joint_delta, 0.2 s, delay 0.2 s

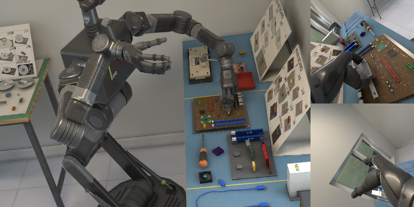R joints 94 62 -43 129 -140 90 -33, 456 -267 651, 87 49 1, 49 -87 -5, 96, tips 15 -12 123, 21 106 124, 4 106 125, -13 107 122, -28 104 102. L joints 39 61 -53 97 93 -54 -46, 429 269 67, 0 0 -100, -41 91 -1, 53, tips 16 -12 124, 23 -80 125, 6 -79 125, -10 -43 56, -22 -41 51. Torso joints 353. Base. Camera 1125 -1438 1435, -43 68 -59, 89 43 -16

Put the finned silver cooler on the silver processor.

L503494498493498493490485t500479497i499510499m500512497r500500500l501501501 B500500500
